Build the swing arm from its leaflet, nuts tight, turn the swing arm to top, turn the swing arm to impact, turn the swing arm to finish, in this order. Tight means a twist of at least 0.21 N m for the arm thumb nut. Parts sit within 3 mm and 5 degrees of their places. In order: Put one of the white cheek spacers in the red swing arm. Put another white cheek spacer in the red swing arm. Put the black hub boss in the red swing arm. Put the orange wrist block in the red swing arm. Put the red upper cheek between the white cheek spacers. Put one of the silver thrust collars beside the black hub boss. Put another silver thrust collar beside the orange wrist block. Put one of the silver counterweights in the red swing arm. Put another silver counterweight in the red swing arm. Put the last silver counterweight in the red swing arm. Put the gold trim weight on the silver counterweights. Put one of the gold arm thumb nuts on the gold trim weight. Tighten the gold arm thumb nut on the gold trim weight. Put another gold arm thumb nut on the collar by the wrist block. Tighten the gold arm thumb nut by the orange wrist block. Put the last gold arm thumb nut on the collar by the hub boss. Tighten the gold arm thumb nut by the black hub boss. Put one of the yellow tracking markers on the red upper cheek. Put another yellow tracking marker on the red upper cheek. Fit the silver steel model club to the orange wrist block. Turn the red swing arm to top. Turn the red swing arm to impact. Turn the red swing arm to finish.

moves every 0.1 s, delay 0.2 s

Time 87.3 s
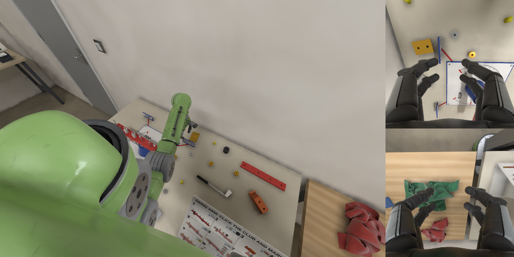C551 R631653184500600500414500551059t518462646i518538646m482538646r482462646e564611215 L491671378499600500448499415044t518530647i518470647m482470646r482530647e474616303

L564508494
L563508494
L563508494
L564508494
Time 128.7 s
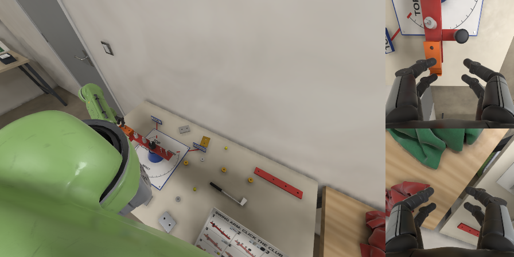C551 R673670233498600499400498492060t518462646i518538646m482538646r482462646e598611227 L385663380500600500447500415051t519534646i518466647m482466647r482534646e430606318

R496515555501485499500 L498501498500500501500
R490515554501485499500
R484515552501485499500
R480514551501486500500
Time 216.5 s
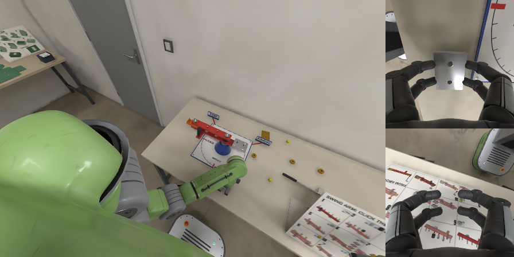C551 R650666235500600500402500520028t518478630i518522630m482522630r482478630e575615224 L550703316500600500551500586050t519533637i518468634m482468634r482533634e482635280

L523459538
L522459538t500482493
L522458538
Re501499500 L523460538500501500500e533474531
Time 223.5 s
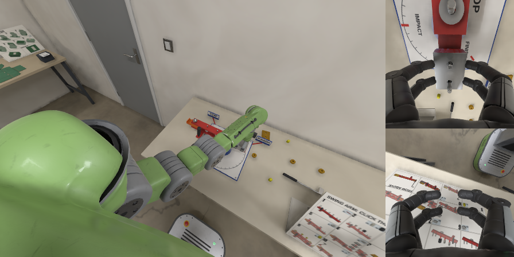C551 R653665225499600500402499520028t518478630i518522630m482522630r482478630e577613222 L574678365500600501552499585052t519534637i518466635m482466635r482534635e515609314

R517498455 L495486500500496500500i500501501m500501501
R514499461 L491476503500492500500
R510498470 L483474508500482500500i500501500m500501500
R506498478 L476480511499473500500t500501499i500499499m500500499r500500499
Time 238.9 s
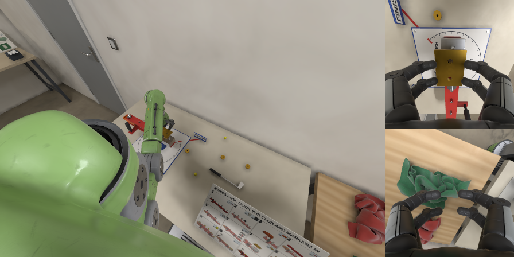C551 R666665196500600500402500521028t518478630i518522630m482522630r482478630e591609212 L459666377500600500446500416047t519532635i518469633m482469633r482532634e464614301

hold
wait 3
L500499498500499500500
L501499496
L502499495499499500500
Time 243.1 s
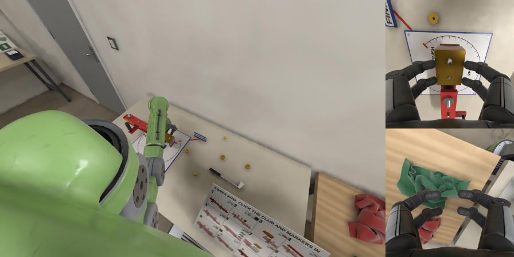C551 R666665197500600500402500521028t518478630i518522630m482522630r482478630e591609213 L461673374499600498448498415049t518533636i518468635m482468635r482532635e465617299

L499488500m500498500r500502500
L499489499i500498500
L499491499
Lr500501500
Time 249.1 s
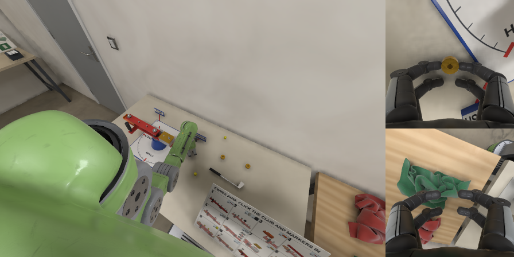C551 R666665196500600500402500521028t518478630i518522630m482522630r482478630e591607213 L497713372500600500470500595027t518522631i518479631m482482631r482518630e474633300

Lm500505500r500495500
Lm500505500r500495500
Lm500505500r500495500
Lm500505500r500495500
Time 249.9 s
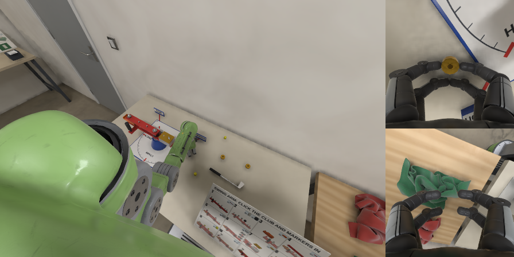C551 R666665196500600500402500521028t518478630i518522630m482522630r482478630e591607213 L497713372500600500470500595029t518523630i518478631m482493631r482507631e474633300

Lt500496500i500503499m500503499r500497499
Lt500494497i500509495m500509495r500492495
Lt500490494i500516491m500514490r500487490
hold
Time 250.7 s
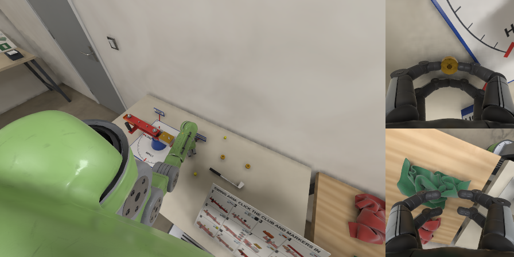C551 R666665196500600500402500521028t518478630i518522630m482522630r482478630e591607212 L497713372500600500470500595022t518518630i518480630m482495630r482505629e474633300

L498461500
L496453500
L490449502500498500500
L484450503499497500500
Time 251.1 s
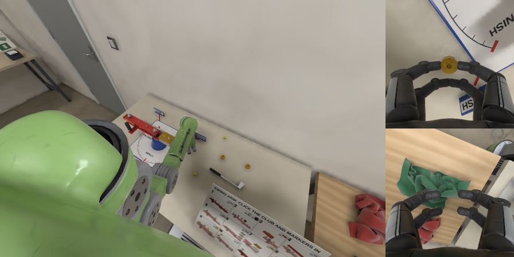C551 R666665196500600500402500521028t518478630i518522630m482522630r482478630e591607212 L496699372501600501470500595022t519518631i518480630m482495630r482505629e474631298

L479452504499496500500
L477453504499495500500
Re500499500 L472456504499495501500e495488507
L469459504499494501500
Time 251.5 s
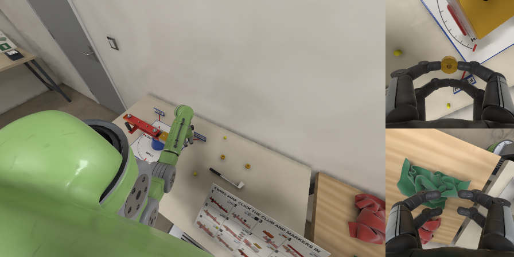C551 R666665196500600500402500521028t518478630i518522630m482522630r482478630e591607213 L490682373501600501466499594022t519518631i518480630m482495630r482505629e472627298

L468468504499494500500
L469478503499494500500
L476492501499495500500
L486502500
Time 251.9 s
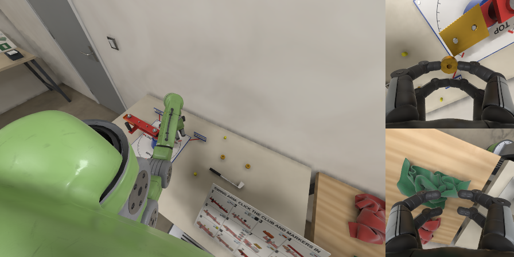C551 R666665196500600500402500521028t518478630i518522630m482522630r482478630e591607213 L477666375500600501457500590022t519518631i518480630m482495630r482505629e469621300

L493504499
L497501500
hold
hold
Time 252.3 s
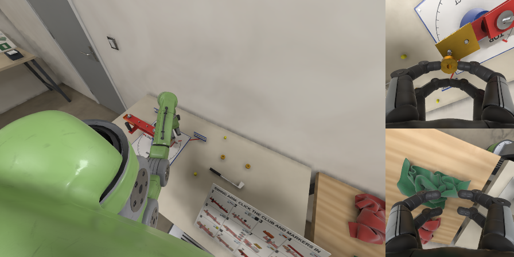C551 R666665196500600500402500521028t518478630i518522630m482522630r482478630e591607212 L473666375500600500455500589022t519518631i518480630m482495630r482505629e468621300

Li501517492
Li501517492
Lt499490494i501516493
Li501516493
Li502516493
Li502517492
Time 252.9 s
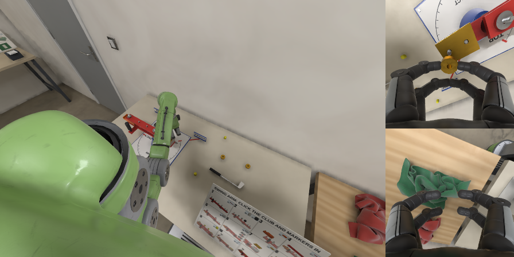C551 R666665196500600500402500521028t518478630i518522630m482522630r482478630e591607213 L473666375500600500455500589022t518518630i518480630m482495630r482505629e468621300

Li502517492
L497500498i502516493
L495500497501500500500i502516493
L494499497i502516493
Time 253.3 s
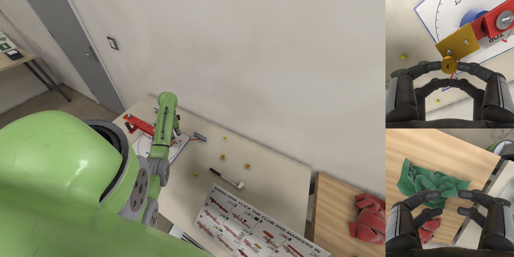C551 R666665196500600500402500521028t518478630i518522630m482522630r482478630e591607212 L473666375500600500455500589022t518518630i518480630m482495630r482505629e468622300

L494500497i502517492
L495500497501500499500i502517492
L495502497i502516492
L496503498i502516493
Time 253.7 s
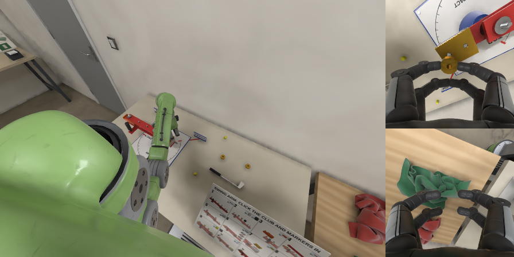C551 R666665196500600500402500521028t518478630i518522630m482522630r482478630e591607213 L471667374501600501455499589022t518518630i518480631m482495630r482505629e467622298

L497505499i502516493
L499505499i501516492
L499505499i501517492
L499504500i501517492
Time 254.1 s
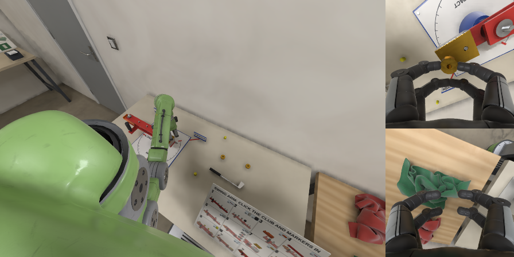C551 R666665197500600500402500521028t518478630i518522630m482522630r482478630e591607213 L471669374501600501455499589022t518518630i518480631m482495630r482505629e467623298

L499505500i501517492
L499505499i501516492
L499505499i501516493
L499505500i501516492
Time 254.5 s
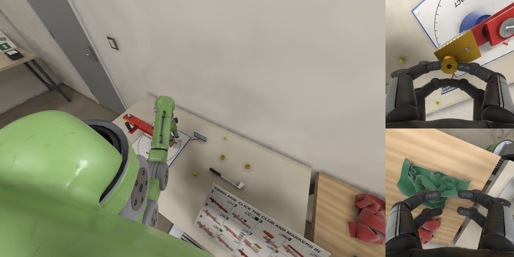C551 R666665196500600500402500521028t518478630i518522630m482522630r482478630e591607213 L471670374501600501455499589022t518518630i518480631m482495630r482505629e467624298

L499504500i501516492
L499503499i501516492
Li501516493
Li501516493
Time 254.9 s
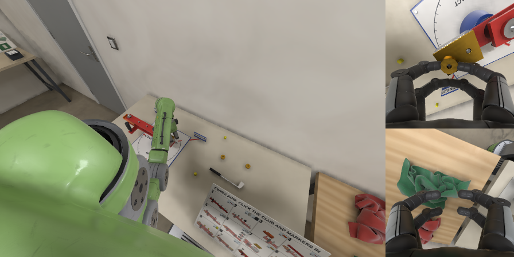C551 R666665197500600500402500521028t518478630i518522630m482522630r482478630e591607213 L471672374501600502455499589022t518518630i518480630m482495630r482505629e467625297

Li501516493
Lt500492496i501512495m500511494r500489494
Lt500497499i500505499m500504498r500496498
Lt500501500i500500501m500499500r500501500
Lt500501500i500499500
Lt500502499i500498499m500499499r500502499
Lt500502499i500498499m500498499r500502499
Lt500505500i500495500m500493500r500507500
Lt500508500i500491500m500483500r500516501
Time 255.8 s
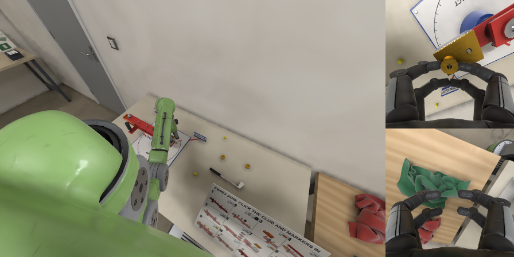C551 R666665197500600500402500521028t518478630i518522630m482522630r482478630e591607213 L471673374501600501455499589026t518520631i518478631m482493630r482507630e467625297

Lt500505501i500494500m500485501r500515501
Lt501500500i500498500
Li500502500
Li500504500
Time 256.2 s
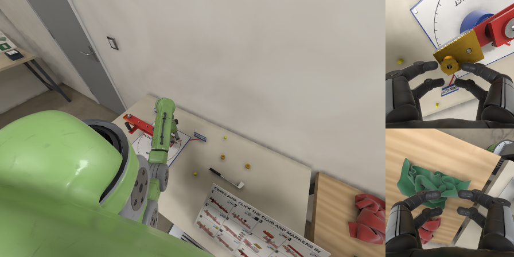C551 R666665196500600500402500521028t518478630i518522630m482522630r482478630e591607213 L471673373501600501455499589041t518527631i518471631m482478630r482522630e467625297

Lt500499500i500504500m500499500
hold
hold
L497500499
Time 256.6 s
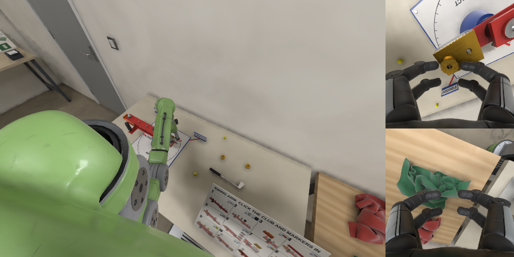C551 R666665197500600500402500521028t518478630i518522630m482522630r482478630e591607213 L471673373501600501455499589034t519525630i518475630m482476631r482524630e467625297

L495500498
L493500496
L491499495499500501500
L491500495
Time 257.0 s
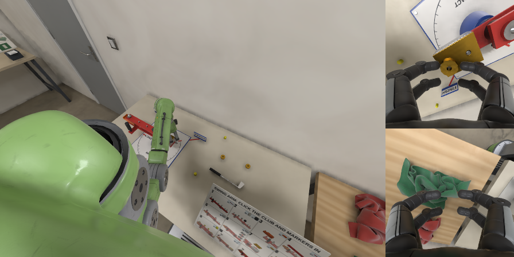C551 R666665196500600500402500521028t518478630i518522630m482522630r482478630e591607213 L469673373501600502455499589033t519525630i518475630m482476631r482524630e466625296

L492500495
hold
hold
hold
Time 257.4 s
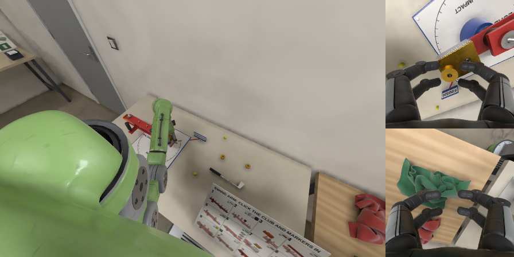C551 R666665197500600500402500521028t518478630i518522630m482522630r482478630e591607213 L467673371500600501455500589033t519525630i518475630m482476631r482524630e466625295

Lt500495500i500505500m500505500r500495500
Lt500490500
Lt500496500i500505500m500505500r500495500
Lt500498500i500505500m500505500r500495500
Lt500499500i500505500m500505500r500495500
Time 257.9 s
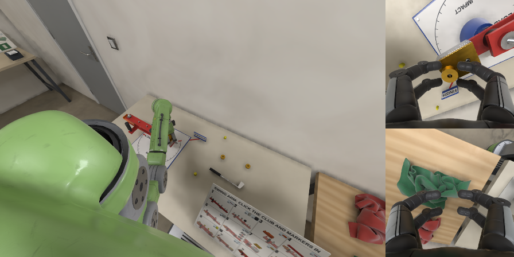C551 R666665197500600500402500521028t518478630i518522630m482522630r482478630e591607213 L467673371500600501455500589022t519517630i518480630m482480631r482520630e466625295

Li500504500
Lt500497500
Lt500499499i500504498m500504498r500496498
Lt500499500i500501500m500501500r500500501
Lt500499499i500504498m500504498r500496498
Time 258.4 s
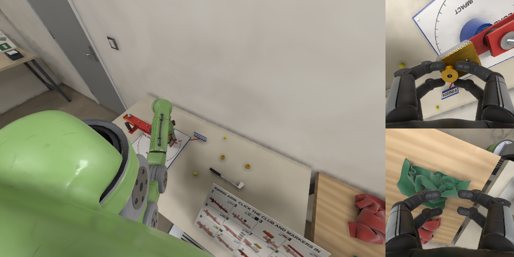C551 R666665197500600500402500521028t518478630i518522630m482522630r482478630e591607213 L467673371500600501455500589015t519516631i518485630m482485631r482515630e466625295

L498500499500496500500t500500501i500499501m500499501r500502501
L498500499500488500500
L499500500500474500500r500502501
L499500500500458500500
L499500499500447500500m500499500
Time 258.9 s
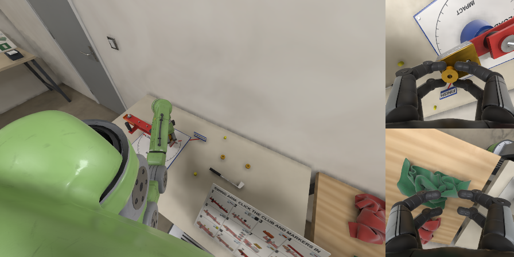C551 R666665197500600500402500521028t518478630i518522630m482522630r482478630e591607213 L466673371500600501449499586013t519515631i518486630m482487630r482514630e466625295

L499500499500443499500
L499499500500442499500
L499500499500442499500e500493500
L499500499500442500500
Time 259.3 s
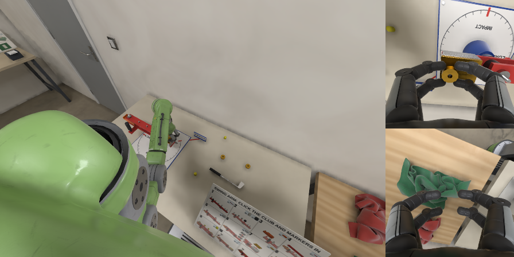C551 R666665197500600500402500521028t518478630i518522630m482522630r482478630e591607213 L466673371500600500403500524014t519516631i518485630m482485631r482515630e466621295

L499500499500442500500
L499499500500442500500
L499499500500442499500
L499500499500442499500e500494499
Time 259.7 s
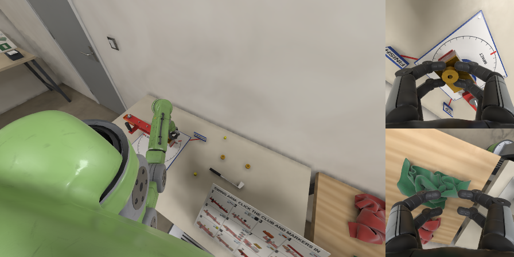C551 R666665197500600500402500521028t518478630i518522630m482522630r482478630e591607213 L467673371500600500411500454014t519516631i518485630m482485631r482515630e466619294

L499500499500442500500
L499499500500442500500
L498500500500442500500
L498500499501442500500
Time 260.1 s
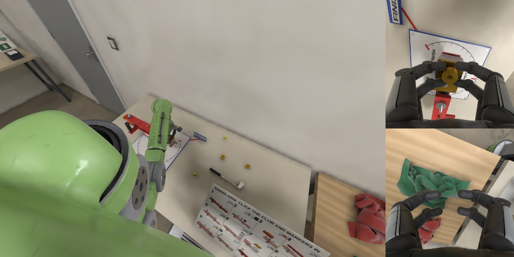C551 R666665197500600500402500521028t518478630i518522630m482522630r482478630e591607213 L467673371500600500474500403014t519516631i518485630m482485631r482515630e466616294

L499500499501442500500
L499499500500442499500e500493500
L499499500500442499500e500497501
L499499500500442500500e500500500
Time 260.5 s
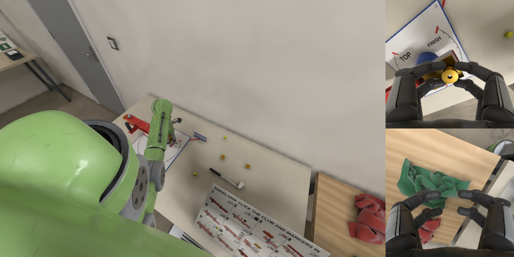C551 R666665197500600500402500521028t518478630i518522630m482522630r482478630e591607213 L466673371500600500553501415014t519516631i518485630m482485631r482515630e466612294

L499501499500442500500e500501499
L499500499500442500500e500501500
L499500499500442500500
L499499500500455500500
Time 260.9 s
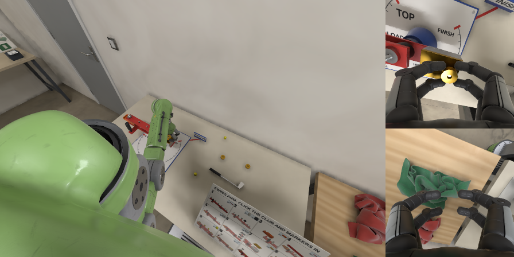C551 R666665197500600500402500521028t518478630i518522630m482522630r482478630e591607213 L467673371500600500598500482014t519516631i518485630m482485631r482515630e466611294

L499499500500476500500
hold
L499500499
hold
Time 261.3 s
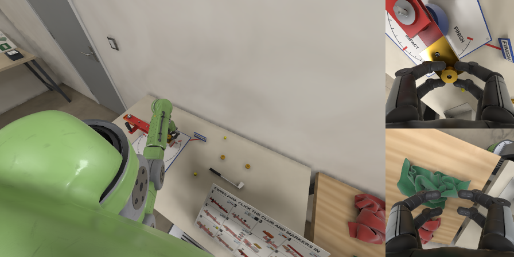C551 R666665197500600500402500521028t518478630i518522630m482522630r482478630e591607213 L466673371500600500590500543014t519516631i518485630m482485631r482515630e466610294

hold
Lt500494500i500505500m500505500r500495500
hold
Li500505500m500505500r500495500
Lt500496500i500499500m500505500r500495500
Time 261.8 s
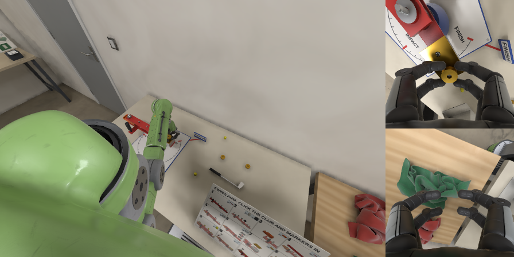C551 R666665197500600500402500521028t518478630i518522630m482522630r482478630e591607213 L466673371500600500590500543012t519514631i518486631m482486631r482514630e466610294

Lt500499498i500503498m500503498r500497498
Lt500496496i500509495m500508495r500492495
Lt500495495i500512493m500510493r500491493
Lt500496497i500510495m500509495r500492495
L499498500501504500500m500507496
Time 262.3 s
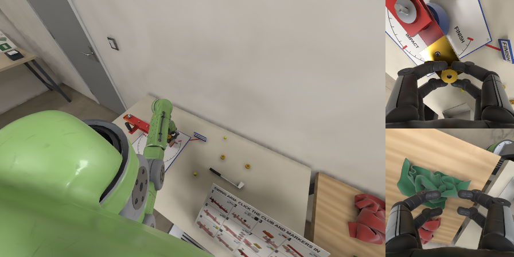C551 R666665197500600500402500521028t518478630i518522630m482522630r482478630e591607213 L466673371500600500591500543003t519509630i518490630m482491630r482509630e466610294

L500498500501512500500t500495497i500509495m500507496r500493497
L500498500500525500500i500509495m500509495r500492496
L500498500500540500500t500494496i500509494m500510494r500491495
L499498500500551500500t500495497
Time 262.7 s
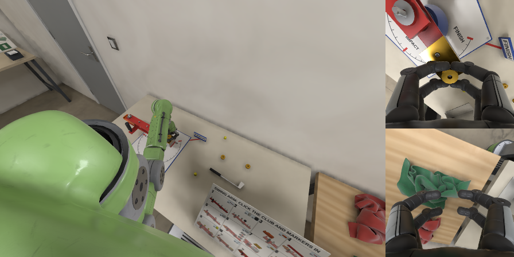C551 R666665197500600500402500521028t518478630i518522630m482522630r482478630e591607213 L467674371500600501593500536000t519508629i518493629m482493629r482507628e466610294

L499500500500555500500t500493497i500511495m500512494r500490495
L499500500500555500500
L499500500500555500500t499493496i500512494m500512493r500488494
L499500500500555500500
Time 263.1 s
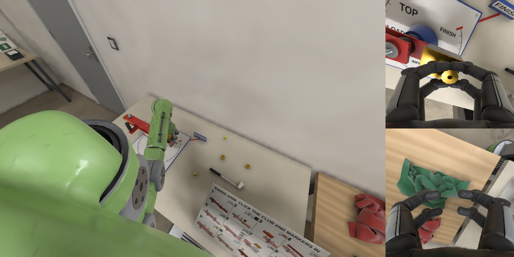C551 R666665197500600500402500521028t518478630i518522630m482522630r482478630e591607213 L467673371500600501596500472000t519506629i518494628m482494629r482506628e466612294

L499500500499555500500
L499500499499555500500
L499500499500556500500
L499500500500548500500
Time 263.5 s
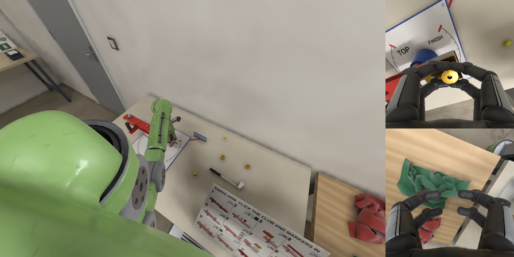C551 R666665197500600500402500521028t518478630i518522630m482522630r482478630e591607213 L466673371500600500548500412000t518507629i518495629m482494629r482506629e466615294

L499500500500533500500
L499500499500523500500
L499500499500519500500
L499500499500518500500
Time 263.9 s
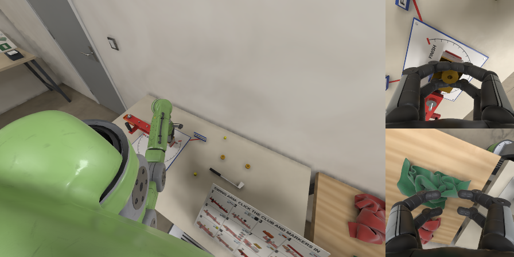C551 R666665197500600500402500521028t518478630i518522630m482522630r482478630e591607213 L466673371500600500481500402000t518507629i518495629m482495629r482505629e466618294

L499500499500518500500
L499499500500494500500
L499499500500486500500t500492495i500511493m500512492r500488493
hold
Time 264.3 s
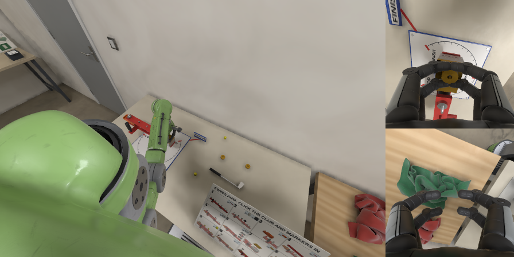C551 R666665197500600500402500521028t518478630i518522630m482522630r482478630e591607213 L466674371500600500458500409000t518506629i518495629m482495629r482505629e466618294

hold
L499499500
L499499500500504500500
L499499500500511500500
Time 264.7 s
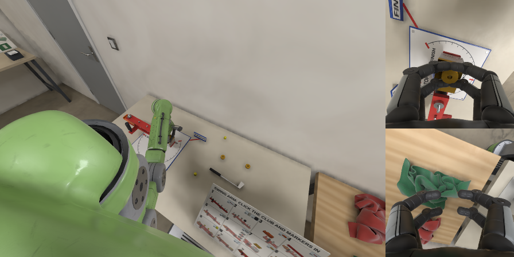C551 R666665197500600500402500521028t518478630i518522630m482522630r482478630e591607213 L466674371500600500470500405000t518506629i518496629m482494629r482505629e466618295

L499499500500525500500
L499499500500542500500
L499499500500553500500
L499499500500557500500
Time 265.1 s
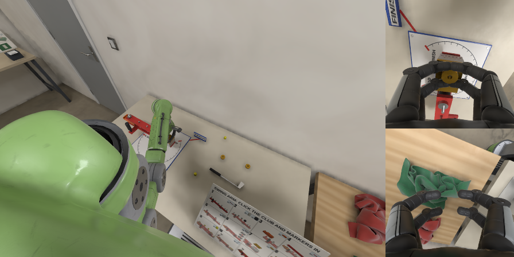C551 R666665197500600500402500521028t518478630i518522630m482522630r482478630e591607213 L466674371500600500447500415000t518506629i518496629m482494629r482505629e466619295

L499499500500558500500
L499499500500558500500
L499499500500558500500
L499499500500558500500
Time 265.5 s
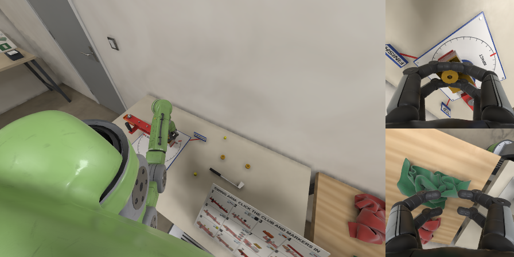C551 R666665197500600500402500521028t518478630i518522630m482522630r482478630e591607213 L466674371500600500402500479000t518506629i518496629m482494629r482505629e466622295

L499499500500558500500
L499499500500558500500
L499499500500557500500
L499499500500557501500
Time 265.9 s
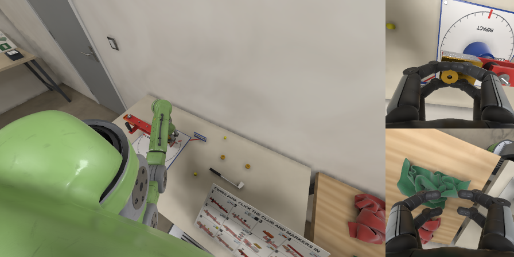C551 R666665197500600500402500521028t518478630i518522630m482522630r482478630e591607213 L466674371500600500418500558000t518506629i518495629m482494629r482505629e466625295

L499499500500558501500
L499499500500558500500
L499499500500557500500
L499499500500557500500
